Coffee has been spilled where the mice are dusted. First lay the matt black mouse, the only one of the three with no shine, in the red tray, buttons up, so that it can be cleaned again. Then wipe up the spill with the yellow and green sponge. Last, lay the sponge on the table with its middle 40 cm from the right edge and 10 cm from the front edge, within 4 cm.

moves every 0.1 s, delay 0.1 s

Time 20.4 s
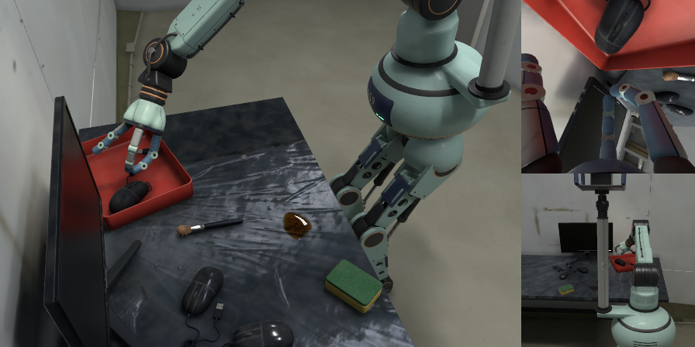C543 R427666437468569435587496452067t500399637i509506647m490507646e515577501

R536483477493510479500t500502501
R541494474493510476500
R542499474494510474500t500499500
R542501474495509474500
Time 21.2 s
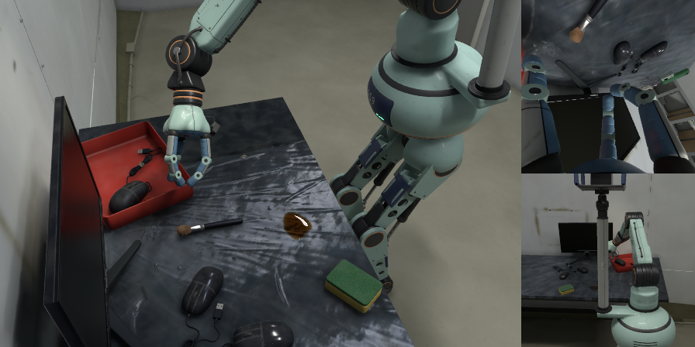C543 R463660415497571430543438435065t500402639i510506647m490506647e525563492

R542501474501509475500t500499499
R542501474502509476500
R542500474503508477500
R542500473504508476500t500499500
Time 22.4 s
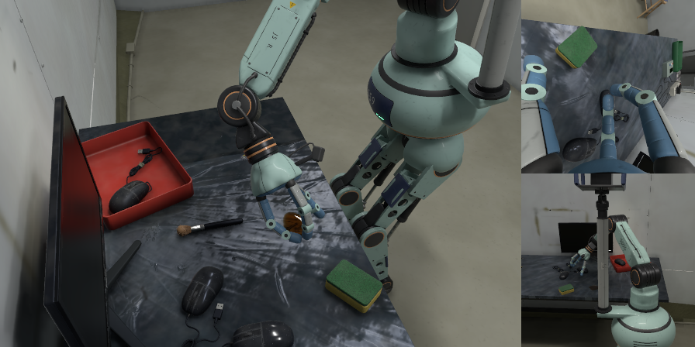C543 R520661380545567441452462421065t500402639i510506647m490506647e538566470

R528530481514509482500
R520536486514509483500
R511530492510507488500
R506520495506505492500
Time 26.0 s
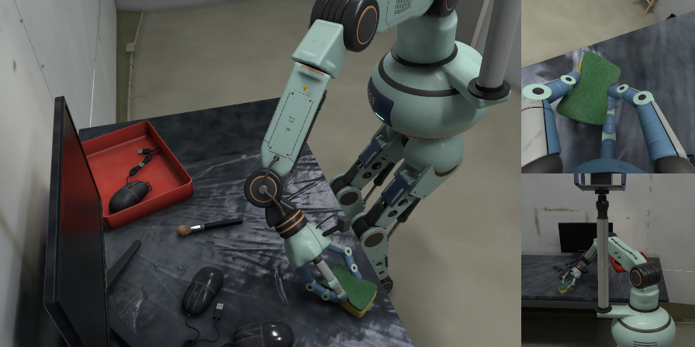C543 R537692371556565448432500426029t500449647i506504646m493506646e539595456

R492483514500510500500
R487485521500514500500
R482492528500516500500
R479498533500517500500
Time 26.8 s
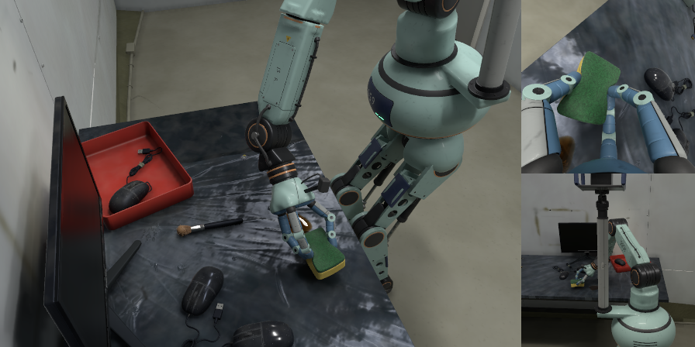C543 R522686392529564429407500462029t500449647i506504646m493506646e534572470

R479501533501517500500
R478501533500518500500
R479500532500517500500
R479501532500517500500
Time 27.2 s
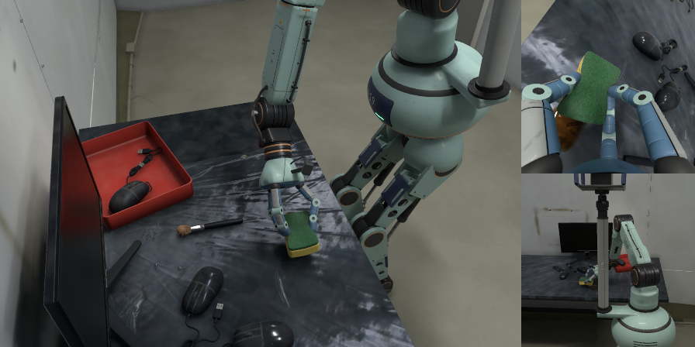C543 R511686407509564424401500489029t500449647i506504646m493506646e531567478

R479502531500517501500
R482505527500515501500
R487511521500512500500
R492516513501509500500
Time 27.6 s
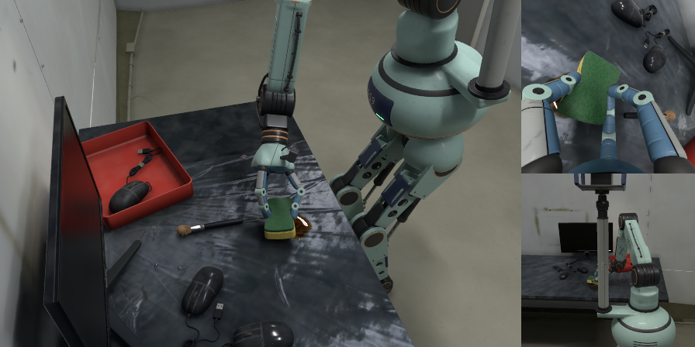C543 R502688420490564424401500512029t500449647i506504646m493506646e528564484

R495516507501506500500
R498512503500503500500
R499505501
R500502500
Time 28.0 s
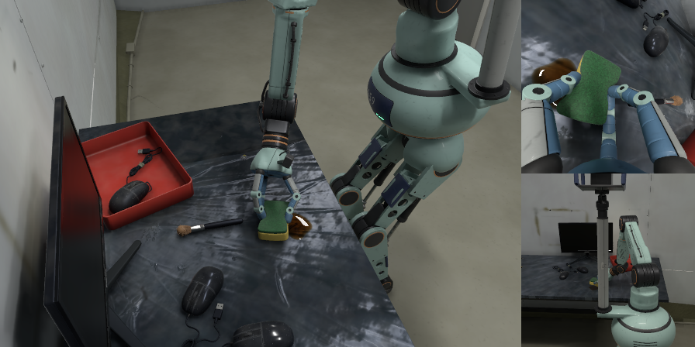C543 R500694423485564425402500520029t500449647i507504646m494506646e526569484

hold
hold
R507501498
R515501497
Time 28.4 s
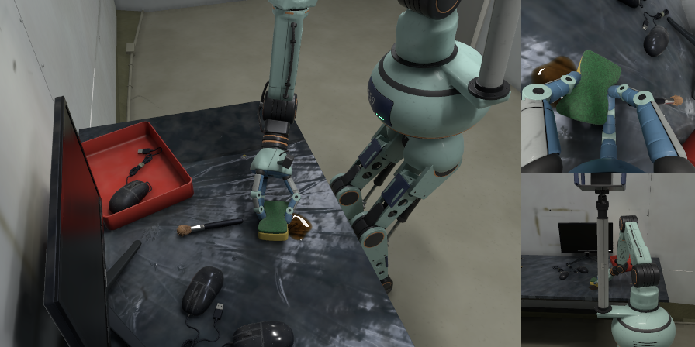C543 R501694423485564425402500520029t500449647i507504646m494506646e526569484

R520500496
R523500495
R524501494
R523501495
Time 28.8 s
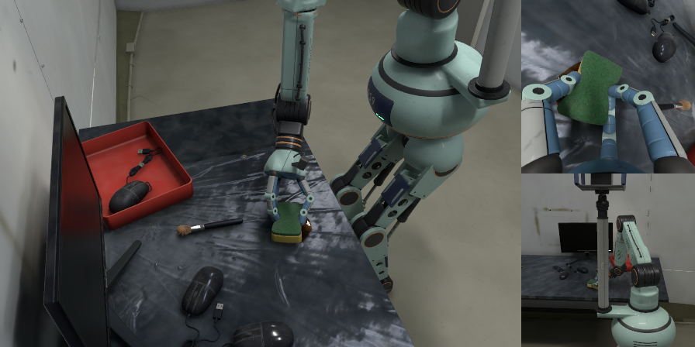C543 R509694421484564425402500520029t500449647i507505646m494506646e528568481

R523500495
R523500495
R523501498
R519501502
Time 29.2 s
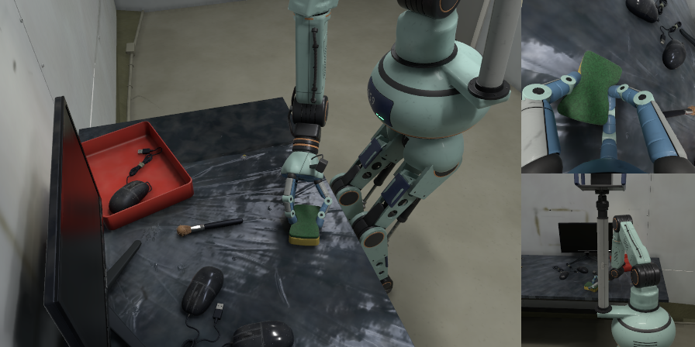C543 R520694420484564425402500520029t500449647i507505646m494507646e532567476

R505501506
R489500508
R481500507
R478500505
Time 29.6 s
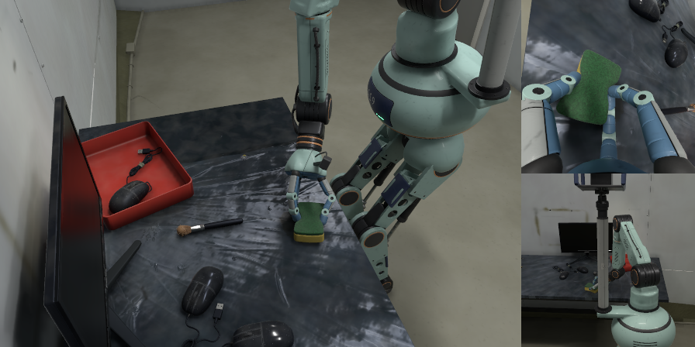C543 R519694422485564425402500520029t500449647i507504646m494506646e531567477

R478501504
R477501504
R477501505
R478500505
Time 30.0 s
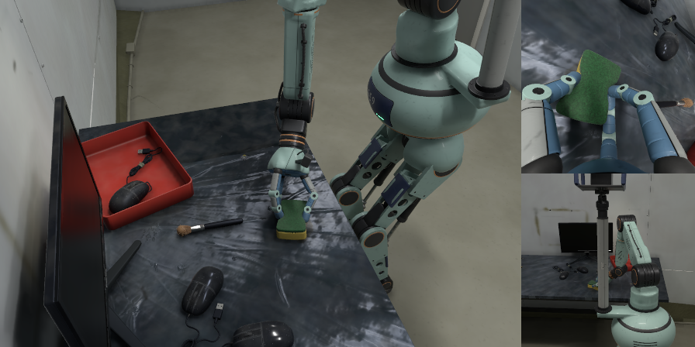C543 R508694425485564425402500520029t500449647i507504646m494506646e527568483

R481500504
R483501503
R490501501
hold
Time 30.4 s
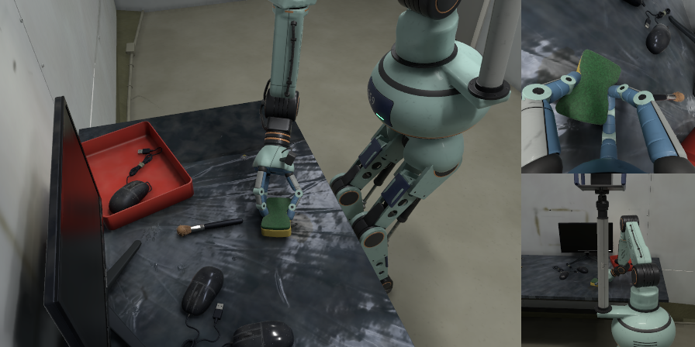C543 R501694426485564425402500520029t500449647i507504646m494506646e525569485

R500500500
hold
R500499500
R501493502
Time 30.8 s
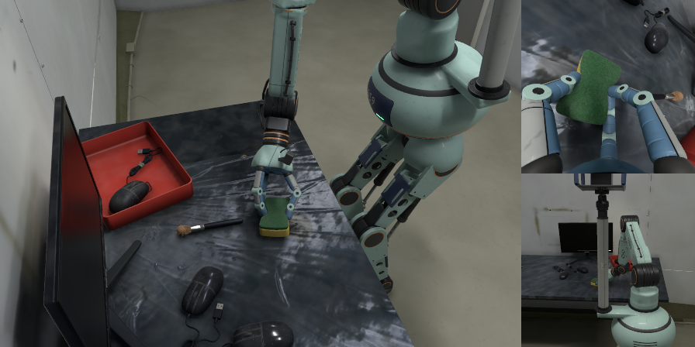C543 R501694426485565425402500520029t500449647i506504645m494506646e525569486

R502485507
R505482520
R508484533
R510491543
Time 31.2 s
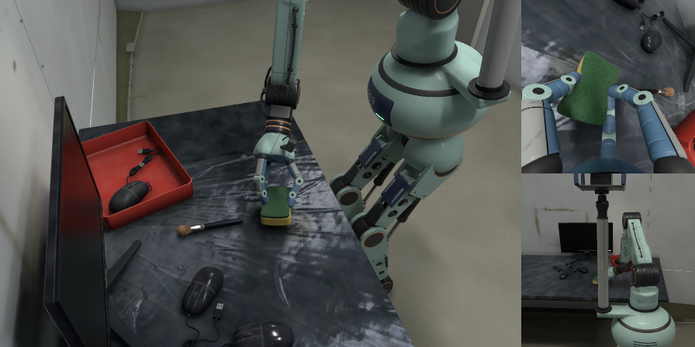C543 R503687434484565425402500520029t500449647i506504645m493506646e526561492

R511499546
R509508537
R506515524
R504517514
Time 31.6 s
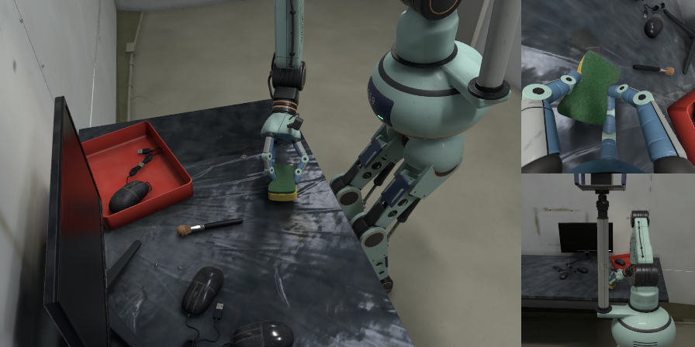C543 R507689451485564425402500520029t500449647i506504645m493506646e522562501

R502515507
R501508502
R500503500
R500501500
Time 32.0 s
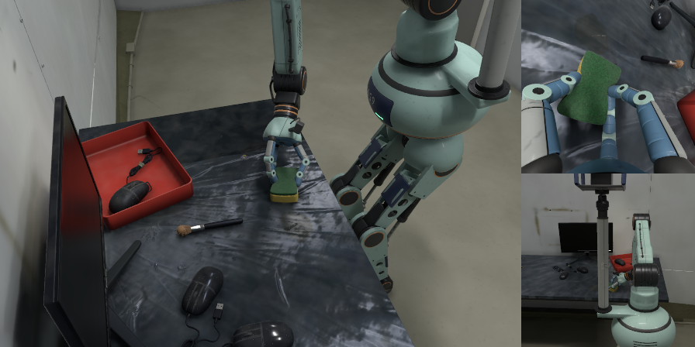C543 R507693452485564425402500520029t500449647i506504645m494506646e520566502

hold
Rt500489500
Rt500491501
Rt500485499
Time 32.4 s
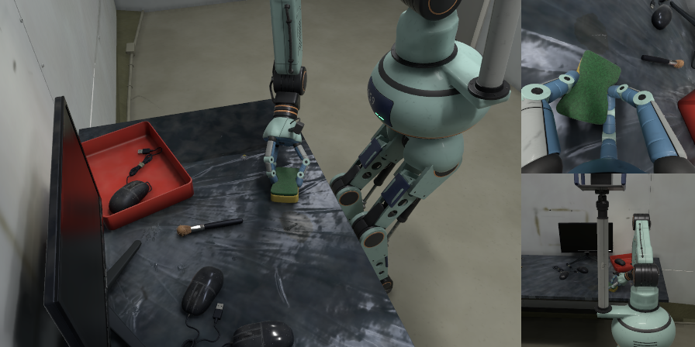C543 R507694452485565425402500520033t500442647i506504645m494506646e520566502

Rt500488500
Rt500489499
Rt500491500
Rt500491499
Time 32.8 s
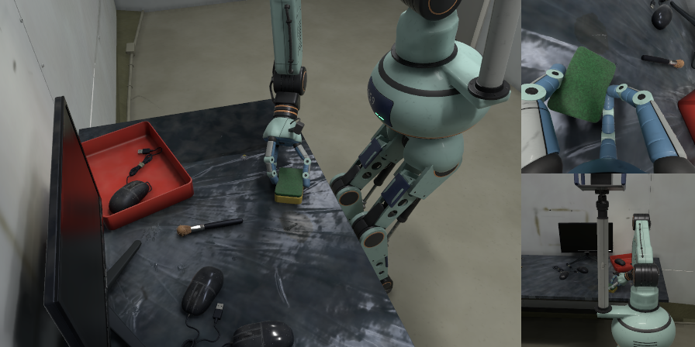C543 R507694452485565425402500520043t500426647i507503645m493504645e520566502

Rt500491498
Rt500490497
Rt500491497
Rt500492497
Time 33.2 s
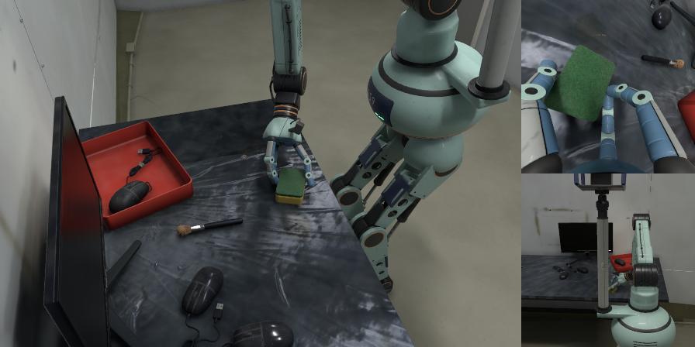C543 R507694452485565425402500520051t500414644i506502645m493504645e520566502

Rt500492497
Rt500492496
R500498500t500507503i512509502m488507502
R499491501t500532507i541525502m460524502
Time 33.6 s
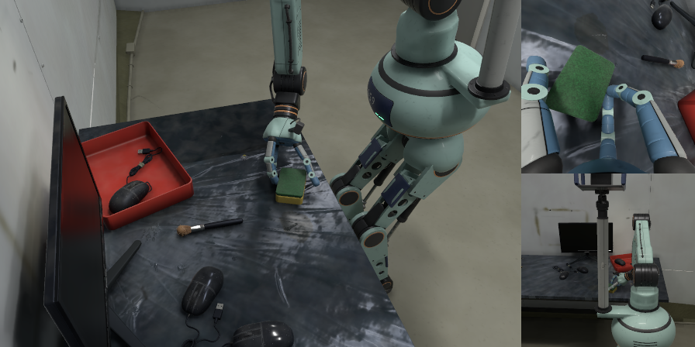C543 R507694452485565425402500520058t500404640i507502645m493504645e520566502

R499482502t500521506i554532502m447531502
R499471504t500501501i553531499m447531499
R499460505
R502453508m484509497
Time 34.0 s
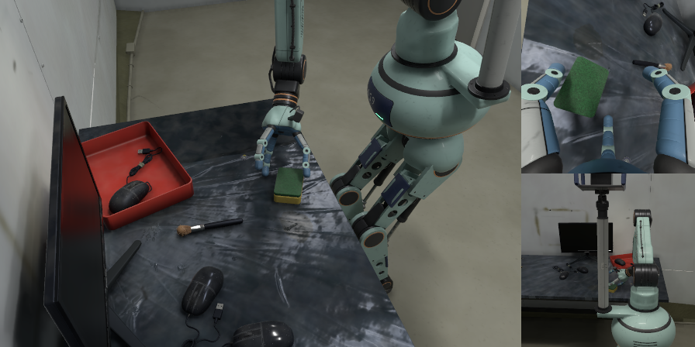C543 R507684454485565425402500520132t500422647i562536649m438536649e524559504

R503450510t500497500
R504453511t500499500
R504458510t500501501
R503469508t500502500
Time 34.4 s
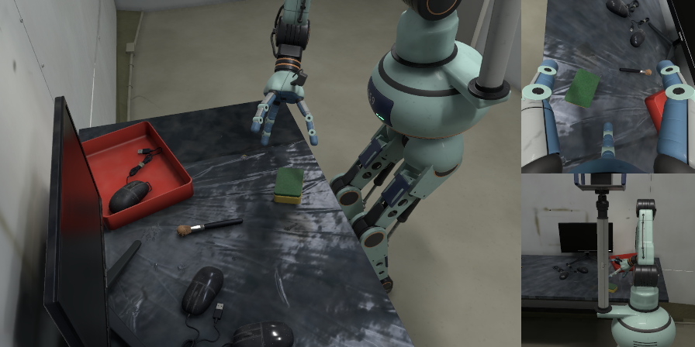C543 R508662458484565425402499520142t500416646i571541647m429541647e538540510

R501481505
R500490502
hold
hold
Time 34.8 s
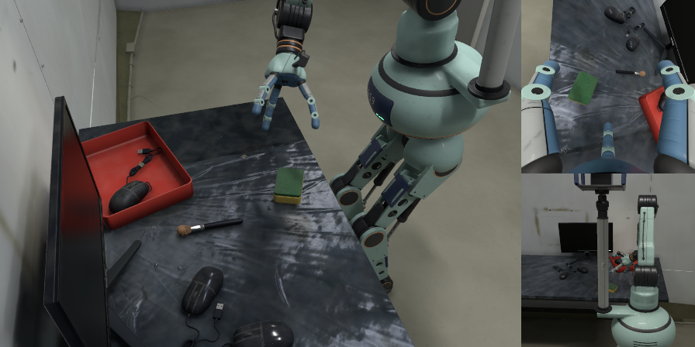C543 R509655460485565425402500520142t500418646i571541647m429541647e546532514

hold
hold
hold
hold
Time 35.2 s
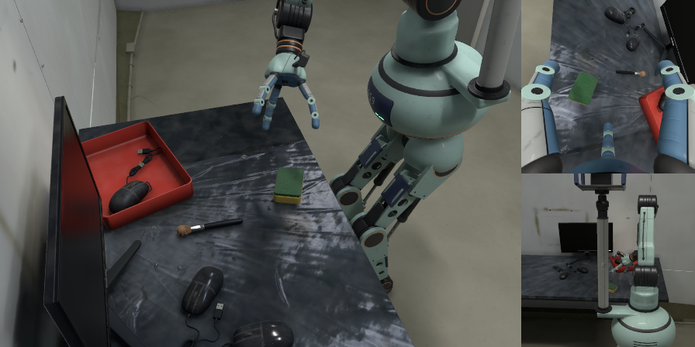C543 R509655460485565425402500520142t500418646i571541647m429541647e546532514

hold
hold
hold
hold
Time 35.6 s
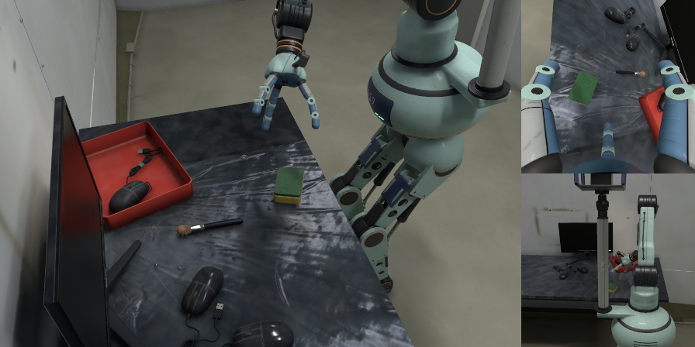C543 R509655460485565425402500520142t500418646i571541647m429541647e546532514

hold
hold
hold
hold
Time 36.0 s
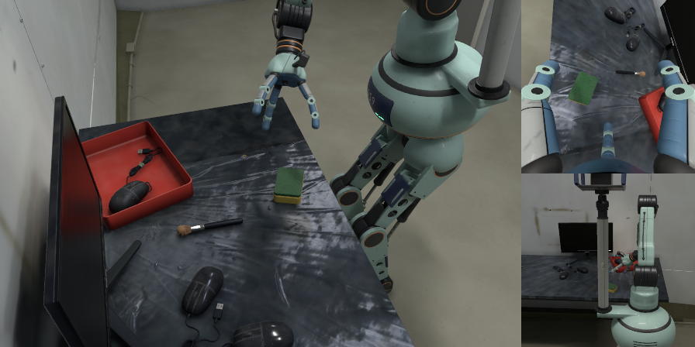C543 R509655460485565425402500520142t500418646i571541647m429541647e546532514

hold
hold
hold
hold
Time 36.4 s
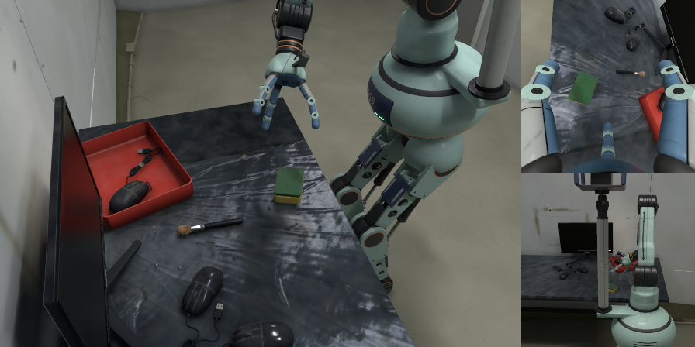C543 R509655460485565425402500520142t500418646i571541647m429541647e546532514

done
